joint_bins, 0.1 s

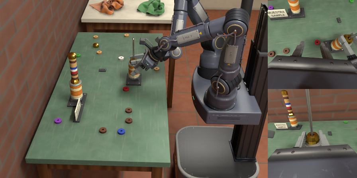R joints -29 40 10 127 36 -73 -34, 504 9 884, 98 13 -14, 13 -99 1, 39. L joints -42 5 -29 120 -40 20 27, 486 152 907, 67 -16 -73, -23 -97 1, 51. Torso joints 343. Base. Camera 429 1582 1760, 4 -83 -56, -100 -4 0

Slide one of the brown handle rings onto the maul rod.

128 128 128 128 128 128 128 66 138 132 125 129 131 119 121 118 128 128 128 128
